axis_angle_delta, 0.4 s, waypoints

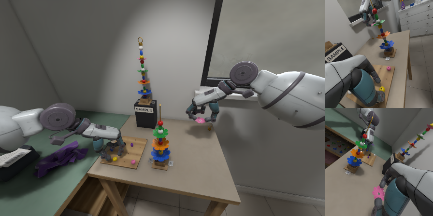R 713 -93 955, 1 0 -100, 13 99 0, 20, tips 24 30 134, 25 85 135, 9 55 80. L 538 283 847, -10 -9 -99, -64 77 0, 14, tips 21 -34 153, 23 -82 155, 9 -54 93. Base. Head 10 30. Camera 263 15 1268, 85 15 -50, 17 -99 0

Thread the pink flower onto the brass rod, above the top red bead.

right position: -4.0 4.7 7.7; rotation: 0.03 0.07 1.00 10.3; gripper: 0.5; thumb: 0.1 0.6 -0.2; index: 0.1 -0.6 -0.2; middle: 0.0 0.1 -0.2
left position: 0.0 0.0 0.0; gripper: 1.3; thumb: 0.0 0.0 0.0; index: 0.0 0.1 0.0; middle: 0.0 0.0 0.0
base: 0.0 0.0 0.0
